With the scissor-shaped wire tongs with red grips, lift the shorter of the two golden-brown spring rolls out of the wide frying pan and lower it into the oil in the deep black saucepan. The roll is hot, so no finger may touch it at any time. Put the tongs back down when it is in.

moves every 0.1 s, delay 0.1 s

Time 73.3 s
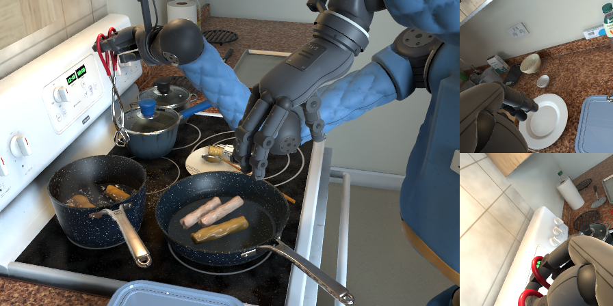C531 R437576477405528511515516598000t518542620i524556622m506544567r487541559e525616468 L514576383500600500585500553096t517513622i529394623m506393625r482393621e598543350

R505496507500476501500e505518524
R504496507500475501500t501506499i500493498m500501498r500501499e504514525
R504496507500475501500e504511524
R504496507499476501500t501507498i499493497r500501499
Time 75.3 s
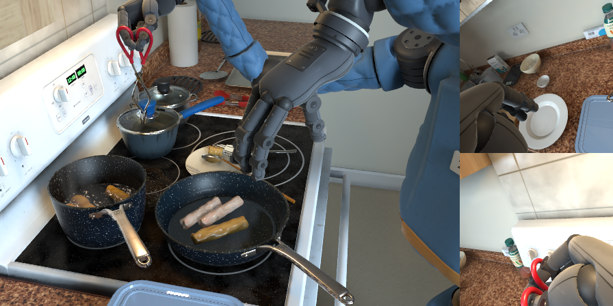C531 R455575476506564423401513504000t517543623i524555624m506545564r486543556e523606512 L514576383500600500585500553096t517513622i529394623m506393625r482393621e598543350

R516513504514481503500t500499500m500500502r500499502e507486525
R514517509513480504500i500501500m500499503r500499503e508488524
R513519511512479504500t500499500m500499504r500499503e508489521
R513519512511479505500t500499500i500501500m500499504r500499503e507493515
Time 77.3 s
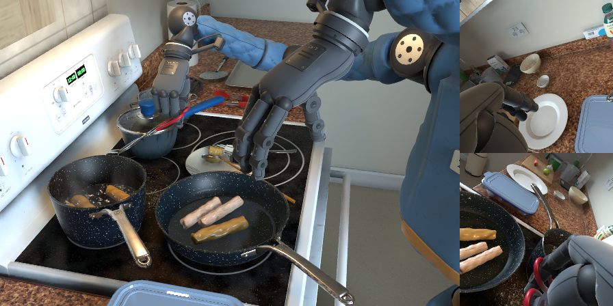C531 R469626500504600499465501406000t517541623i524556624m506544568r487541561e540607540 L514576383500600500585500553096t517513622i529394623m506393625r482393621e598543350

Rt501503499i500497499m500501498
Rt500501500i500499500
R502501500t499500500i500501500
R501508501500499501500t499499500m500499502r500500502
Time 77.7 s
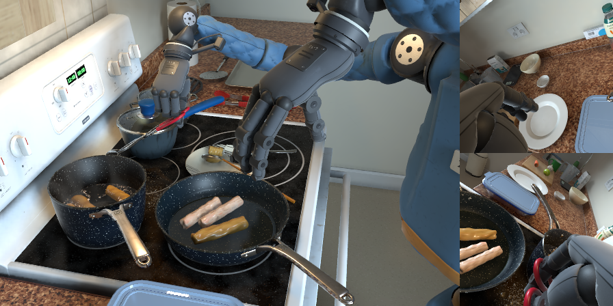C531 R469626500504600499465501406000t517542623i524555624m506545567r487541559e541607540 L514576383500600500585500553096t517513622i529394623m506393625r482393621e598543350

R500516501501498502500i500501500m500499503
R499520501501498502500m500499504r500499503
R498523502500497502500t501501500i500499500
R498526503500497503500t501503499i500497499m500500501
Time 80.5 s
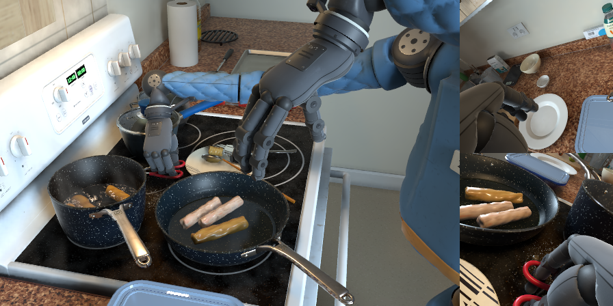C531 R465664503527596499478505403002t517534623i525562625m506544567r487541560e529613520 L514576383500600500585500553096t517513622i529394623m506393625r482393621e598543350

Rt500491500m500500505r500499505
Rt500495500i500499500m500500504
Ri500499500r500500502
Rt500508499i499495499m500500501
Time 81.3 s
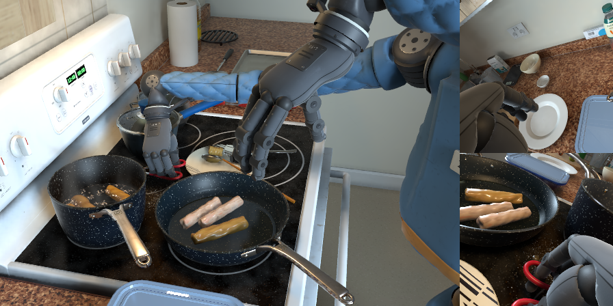C531 R465664503528596499478505403002t518534624i525563625m506543579r487540572e528612519 L514576383500600500585500553096t517513622i529394623m506393625r482393621e598543350

Rt500504499m500504509r500501507
Rt499493499m500505509r500501506
Rt499490498i500498499m500505509r500500506
Rt499491497i499496498m500503507r500500505
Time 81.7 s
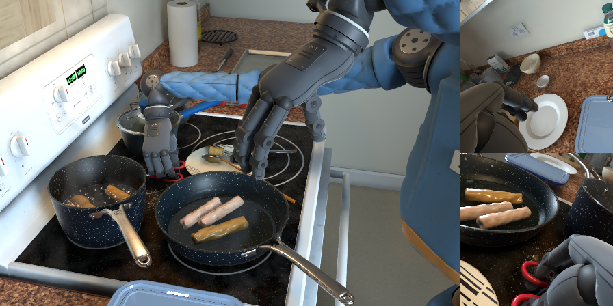C531 R464664503528596499478505403004t517535624i525566625m506546587r487542582e528612519 L514576383500600500585500553096t517513622i529394623m506393625r482393621e598543350

Rt499490497i499493497m500501506r500499505
Rt499492498i499489496m500499504r500499504
hold
hold
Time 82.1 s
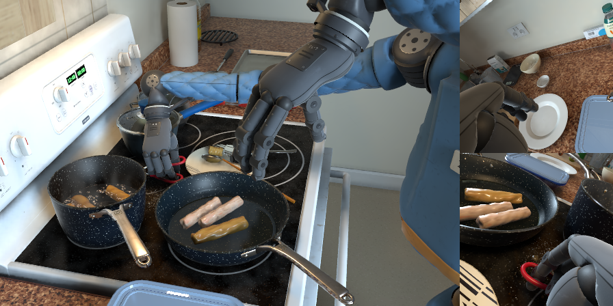C531 R464664503527596498478505403015t515521621i525563624m506543589r487541588e528612519 L514576383500600500585500553096t517513622i529394623m506393625r482393621e598543350

hold
hold
hold
R504499499
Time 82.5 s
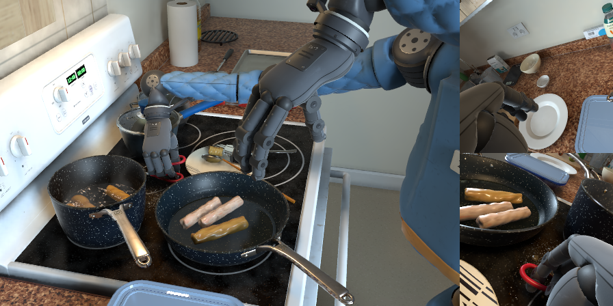C531 R464664503527596498478505403015t514520621i525562623m506542588r487541589e528612519 L514576383500600500585500553096t517513622i529394623m506393625r482393621e598543350

hold
hold
Rt500499502i500503500m500501506r501494500
Rt502512503i501505500m500507510r500500505
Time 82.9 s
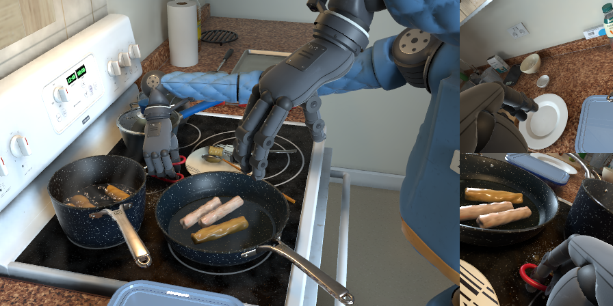C531 R465664503527596498478505403015t514520621i525562623m506542589r487541589e528612519 L514576383500600500585500553096t517513622i529394623m506393625r482393621e598543350

Ri501506499m500508510r500502506
Rm500508510r500504507
Ri499495498m500509509r500503506
Rt501505500i499490497m500510509r500502506
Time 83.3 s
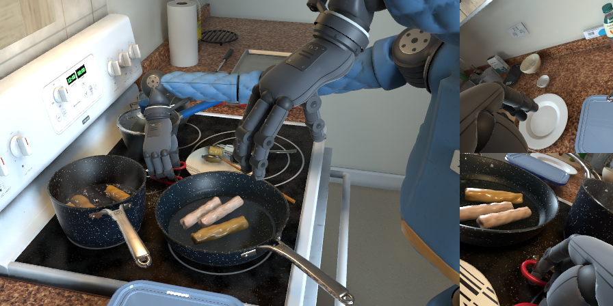C531 R465664503527596498478505403013t516530624i526572624m506547598r487542596e528612519 L514576383500600500585500553096t517513622i529394623m506393625r482393621e598543350

Rt501504501i499491498m500510509r500501505
Rt501503501m500511508r500500504
Rt501502500m500510508r500499504
Rt501502499m500501504r500500504
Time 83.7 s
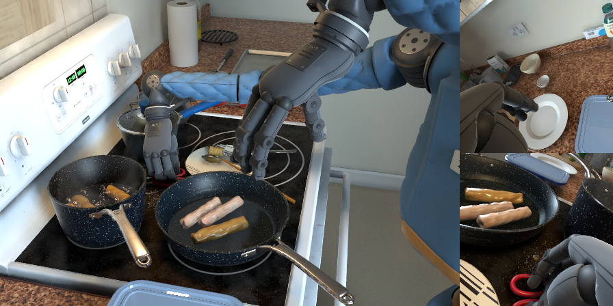C531 R465664503527596498478505403012t516533625i525567622m506555606r487543602e528612519 L514576383500600500585500553096t517513622i529394623m506393625r482393621e598543350

Rm500492501r500502505
Rt500501500m500492501r500503505
Rm500492501r500503505
Rm500494501r500503505
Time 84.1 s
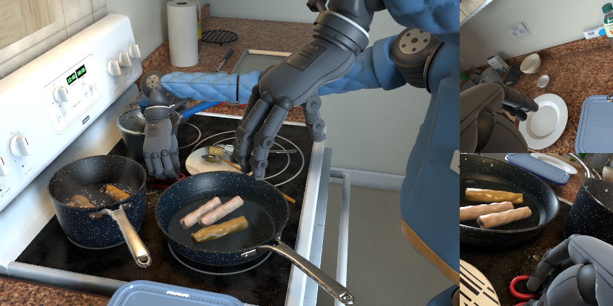C531 R465664503528596499478505403006t517535625i525563622m506552610r487545608e528612519 L514576383500600500585500553096t517513622i529394623m506393625r482393621e598543350

R503497499t500494499i500502503m500491490r500495493
R503490499t500487499i501508504m500497465r500491464
R503481500t500482499i501512503m500499467r500495458
R503473500500500501500t500481499i501515500m500502479r499502472
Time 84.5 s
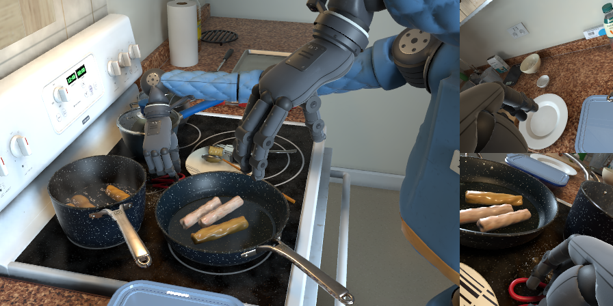C531 R465662503528596499478505403012t517527624i525569625m506542586r488537586e528612520 L514576383500600500585500553096t517513622i529394623m506393625r482393621e598543350

R504467498500500502500t500481500i502517500m500500495r500502490
R508461497500500504500t500484500i501515500r500501497
R511458496500500507500r500500498
R513458496500500509500
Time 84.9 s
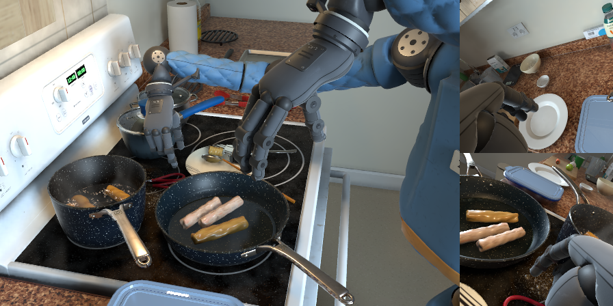C531 R466649502524597499478504403042t517507624i527587625m506544575r487540568e531611526 L514576383500600500585500553096t517513622i529394623m506393625r482393621e598543350

R515459495500500510500
R515463494500500510500
R514469494500500509500e512494517
R511476495500500507500
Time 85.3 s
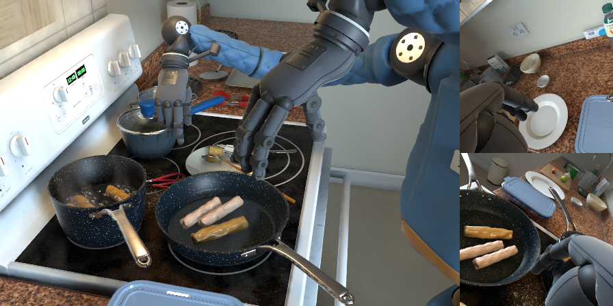C531 R471630500507600500477501403049t517502624i528590625m506544575r487540567e538610536 L514576383500600500585500553096t517513622i529394623m506393625r482393621e598543350

R509481497500500505500
R506488498500500503500
hold
hold
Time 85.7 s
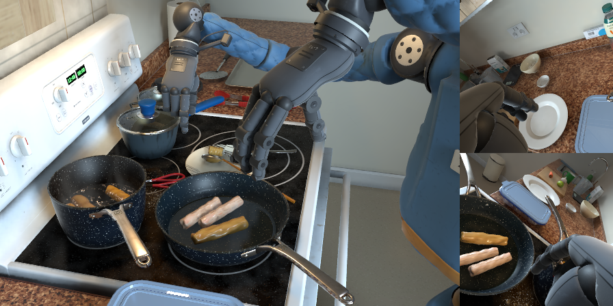C531 R474624498500600500477500403049t517502624i528590625m506544575r487540567e542608540 L514576383500600500585500553096t517513622i529394623m506393625r482393621e598543350

hold
R502499500
R501499500
R501499501
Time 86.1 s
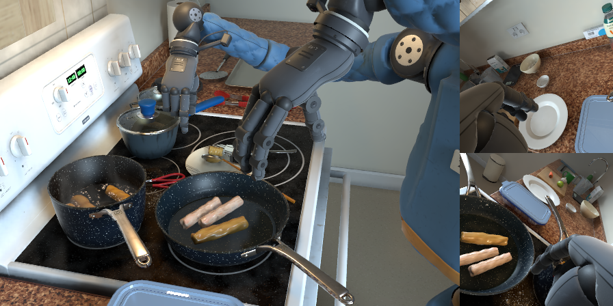C531 R474624499501600500477500403049t517502624i528590625m506544575r487540567e541608540 L514576383500600500585500553096t517513622i529394623m506393625r482393621e598543350

hold
hold
hold
hold
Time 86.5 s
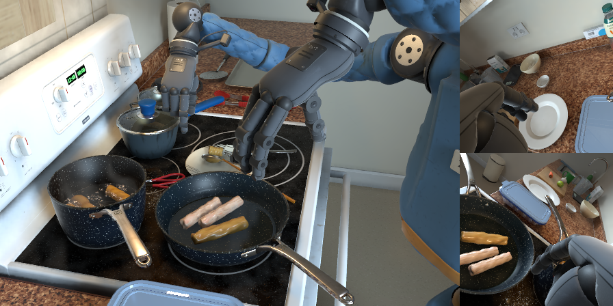C531 R473624499501600500477500403049t517502624i528590625m506544575r487540567e541608540 L514576383500600500585500553096t517513622i529394623m506393625r482393621e598543350

hold
hold
hold
hold
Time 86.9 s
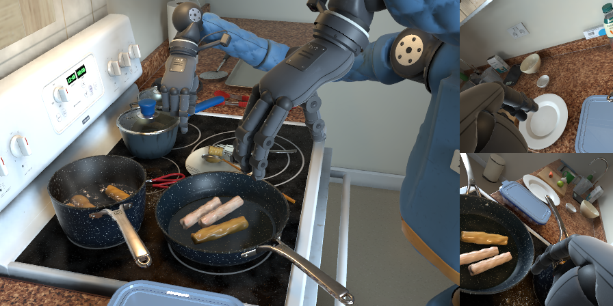C531 R473624499501600500477500403049t517502624i528590625m506544575r487540567e541608540 L514576383500600500585500553096t517513622i529394623m506393625r482393621e598543350

hold
hold
hold
hold
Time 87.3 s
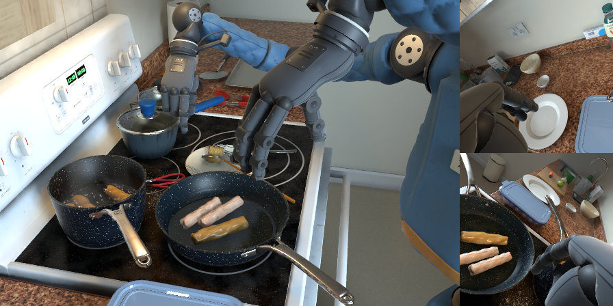C531 R473624499501600500477500403049t517502624i528590625m506544575r487540567e541608540 L514576383500600500585500553096t517513622i529394623m506393625r482393621e598543350

hold
hold
hold
hold
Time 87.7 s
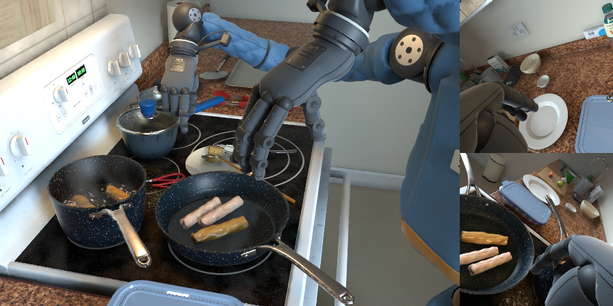C531 R473624499501600500477500403049t517502624i528590625m506544575r487540567e541608540 L514576383500600500585500553096t517513622i529394623m506393625r482393621e598543350

done
